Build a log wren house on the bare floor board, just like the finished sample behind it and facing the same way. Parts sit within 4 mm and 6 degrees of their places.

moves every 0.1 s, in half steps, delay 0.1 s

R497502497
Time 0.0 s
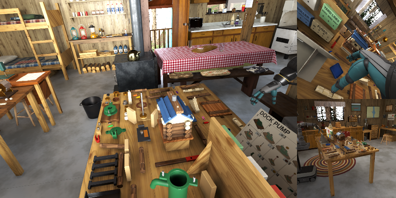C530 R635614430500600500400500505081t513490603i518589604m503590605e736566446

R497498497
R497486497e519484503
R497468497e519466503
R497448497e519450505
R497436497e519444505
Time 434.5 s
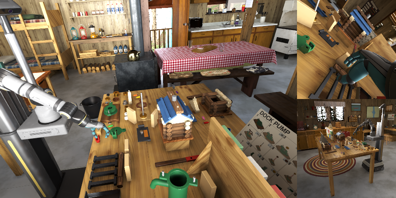C530 R426647415503600500599497510040t512513605i518565605m504565605e330563423

R551560476500498500500
R555564475
R551564476
R543554480
R532542484
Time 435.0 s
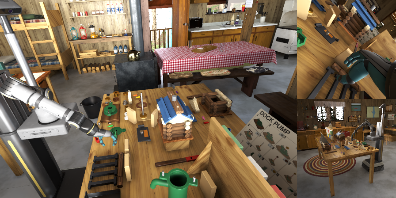C530 R434658411503600501599497511040t512513605i518565605m504565605e341572417

R521526489
hold
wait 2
R501500502
hold
R503510501
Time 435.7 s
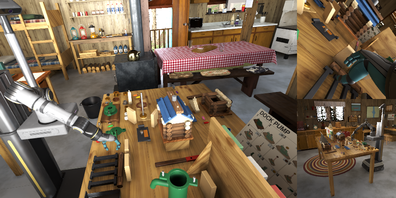C530 R437661409503600500599497511040t512513605i518565605m504565605e344575416

R509530501
R513552501
R516570502
R515572500
R512564502
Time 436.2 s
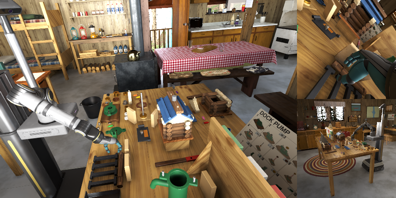C530 R439671410503600501599497511040t512513605i518565605m504565605e348581414

R507546501499500498500
hold
hold
hold
hold
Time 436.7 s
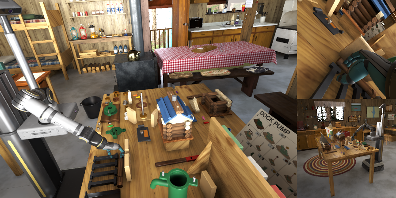C530 R440677410504600500599496511040t512513605i518565605m504565605e350585413

R500500504
R499500509501500502500
R500500520
R497500529
R496500541
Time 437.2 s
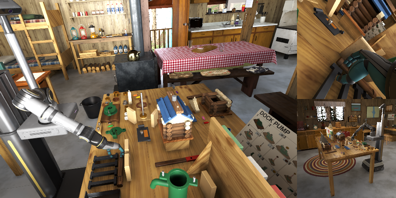C530 R440677412503600501599497511040t512513605i517565605m504565605e351583414

R494500548
R493500555
R493500560
R494500563
R494500563
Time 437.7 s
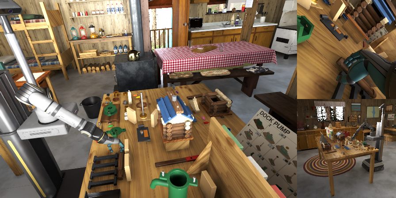C530 R438677422503600501599497511040t512513605i517565605m504565605e354577419

R493500561500500500500
R493500561
R494500557
R495500554
R495500550
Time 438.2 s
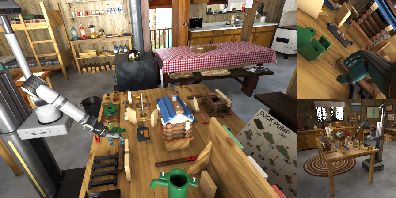C530 R437677435504600501599496511040t512513605i517565605m504565605e359572426

R496500541i501501501
R496500532
R498498520
R498492512
R502484504
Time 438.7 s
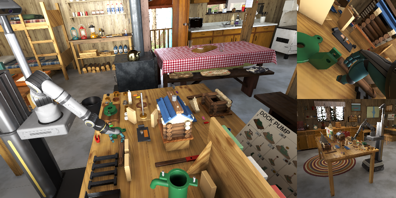C530 R437676440504600501599496511041t512513605i518566606m504565605e361569431

R505468496i500499499
R508456488
R520450470501500502500
R532454452500500504500
R539460442
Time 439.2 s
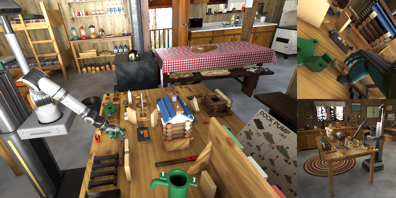C530 R440668436502600501599498511040t512513605i518565605m504565605e357567430

R537468443500500504500
R529476455
R519486468499500503500
R513492484
hold
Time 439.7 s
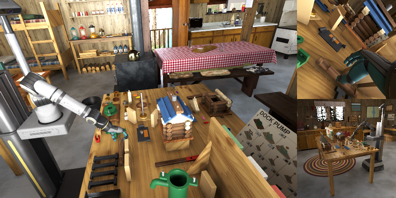C530 R444664428500600500599500511040t512513605i518565605m504565605e356570427

hold
hold
hold
R501520497
R503542497
R502564495
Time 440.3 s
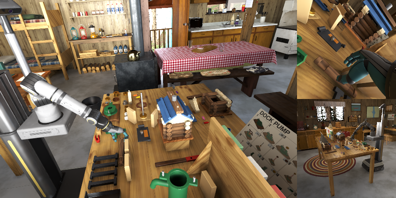C530 R445668428500600500599500511040t512513605i518565605m504565605e358571426

R503574497
R501568497
R502558499
R502536499
hold
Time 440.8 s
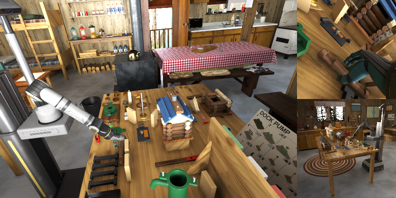C530 R445679427500600500599500511040t512513605i518565605m504565605e362579424

R500506500
hold
hold
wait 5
Rt500505500i499495500m500496500
hold
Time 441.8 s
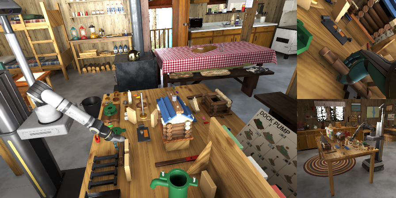C530 R445680427500600500599500511039t513513605i518565605m504565605e362579424

Rt500505500m500496500
Rt500505500i500496500m500496500
Rt500504500i500496500m500496500
Rt500504500i500496500m500496500
Rt500505500i500496500m500496500
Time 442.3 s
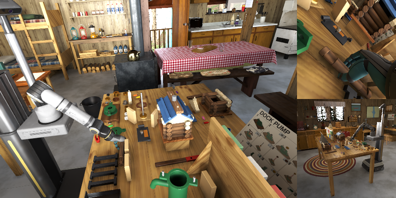C530 R445680427500600500599500511025t513520605i517558605m504558605e362579424

Rt500500499i500501500m500496500
Rt500502499i500499500m499500500
Rt501508498i500496499m500499499
Rt501514497i500492498m500498499
Rt501516496i500491497m500495498
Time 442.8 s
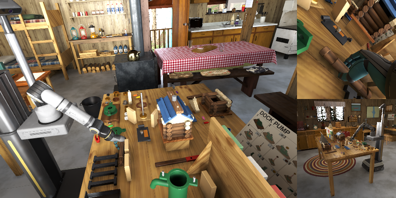C530 R445680427500600500599500511023t513521604i518557605m503557605e362579424

R500488500
R500468500i500490497
R500440500
R500414500
R500390500
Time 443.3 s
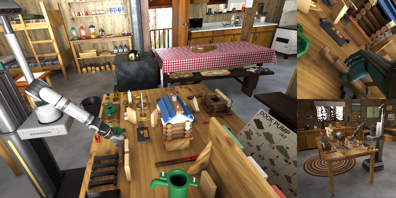C530 R445671427500600500599500511022t513522604i518557605m503557605e360575425

R499370503
R496360517
R493358544
R487380582
R481418619
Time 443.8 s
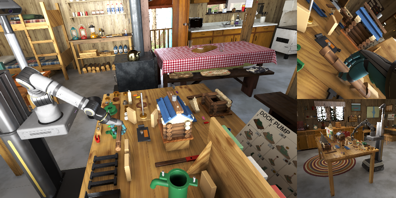C530 R444647432501600500599499511022t513522604i518557605m503557605e351561433

R479456646
R481480660
R487492666
R495496667
R497498668
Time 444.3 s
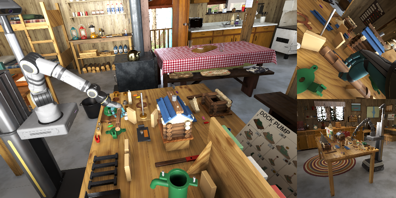C530 R441641466500600500599500511022t513522604i518557605m503557605e351550452

R495498669
R488498668
R478496670e500494587
R467496668e491496577
R456496664
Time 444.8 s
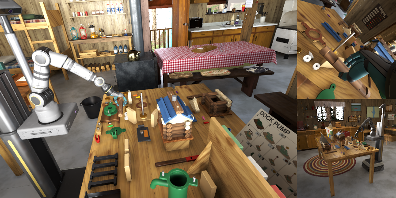C530 R438641495500600500599500511022t513522604i518557605m503557605e352548471

R444498660
R433498656
R423498652
R414498645
R409498640
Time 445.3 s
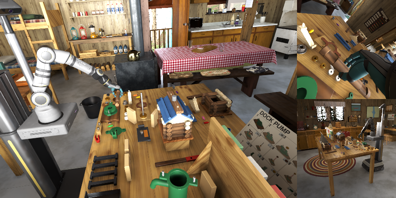C530 R426641526500600500599500511022t513522604i518557605m503557605e348548482

R407498639501498502500
R414498641
R422500644
R434500643
R446500635
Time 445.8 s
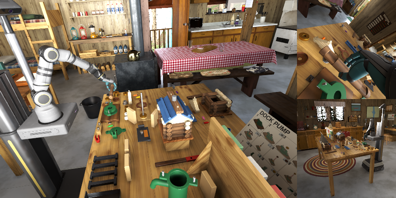C530 R408641557500600500599500512022t513522604i518556605m503557605e348551493

R457498620
R467498601502500499500
R477498575
R486500545
hold
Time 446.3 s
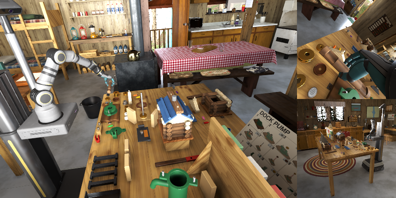C530 R403641574500600500599500512022t513522604i518556605m503557605e350558503

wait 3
R501498497
hold
R503496497
Rt502514497i499491498m501494498
hold
R501498497
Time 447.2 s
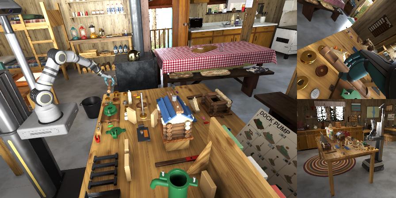C530 R403641574500600500599500512022t513522604i518556605m504557605e350558503

hold
hold
B500502500
R501498497 B499507500
B498515500
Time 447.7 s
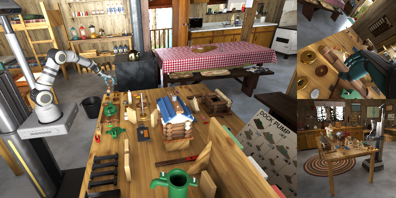C530 R403641575500600501599500512022t513522605i518556605m504557605e350558504

B498524500
B497532500
B496540500
B495547501
B495553501
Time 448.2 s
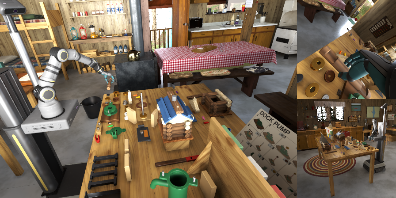C530 R398641594500600501599500512022t513522605i518556605m504557605e346558521

B494559500
B494564500
B493568501
B493571501
B492574500
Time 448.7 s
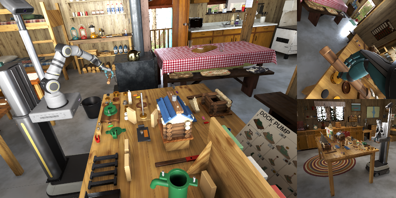C530 R390641628500600500599500512022t513522605i518556605m504557605e339558553

B492576500
B492576501
B493575501
B493573500
B493570500
